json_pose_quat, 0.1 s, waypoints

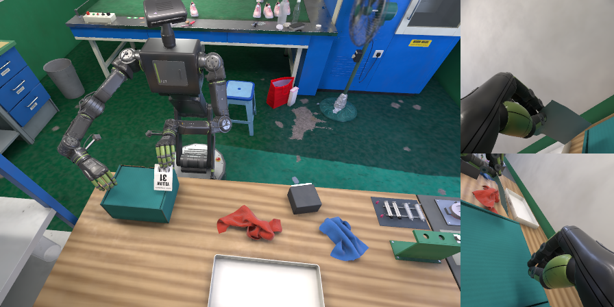R 677 -146 199, 21 35 -91, 47 78 40, 0, tips 15 41 124, 21 51 126, 4 49 125, -13 51 122, -28 53 109. L 603 63 250, 86 16 -48, -49 -1 -87, 0, tips 16 -41 123, 21 -51 125, 3 -51 124, -12 -46 120, -27 -49 109. Base. Camera 1172 391 1045, -63 -5 -77, -7 100 0
{"right": {"position": [0.677, -0.146, 0.199], "rotation": [0.054, 0.262, 0.943, 0.200], "gripper": 0.000, "thumb": [0.015, 0.041, 0.124], "index": [0.021, 0.051, 0.126], "middle": [0.004, 0.049, 0.125], "ring": [-0.013, 0.051, 0.122], "little": [-0.028, 0.053, 0.109]}, "left": {"position": [0.603, 0.063, 0.250], "rotation": [0.404, -0.641, 0.576, -0.307], "gripper": 0.000, "thumb": [0.016, -0.041, 0.123], "index": [0.021, -0.051, 0.125], "middle": [0.003, -0.051, 0.124], "ring": [-0.012, -0.046, 0.120], "little": [-0.027, -0.049, 0.109]}, "base": [0.000, 0.000, 0.000]}

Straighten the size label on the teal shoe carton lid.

{"right": {"rotation": [0.054, 0.262, 0.943, 0.199], "thumb": [0.016, 0.044, 0.123], "index": [0.021, 0.048, 0.125]}, "left": {"position": [0.608, 0.035, 0.251], "rotation": [0.394, -0.656, 0.566, -0.307], "thumb": [0.019, -0.057, 0.116], "index": [0.020, -0.038, 0.120], "middle": [0.005, -0.046, 0.121], "little": [-0.028, -0.050, 0.109]}}
